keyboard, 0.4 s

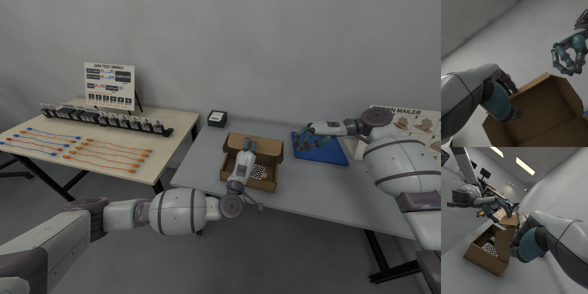R 342 452 511, -46 88 11, -86 -47 20, 0, tips 19 48 153, 30 61 154, 6 63 154. L 125 463 495, 27 30 91, -9 95 -29, 44, tips 22 -28 153, 31 -90 155, 6 -94 155. Base. Camera 655, 0 66 75, 100 0 0

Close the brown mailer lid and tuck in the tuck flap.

L> d4 f3 w13 k5 j2 x9 index 0 2 -2 middle 1 3 -1
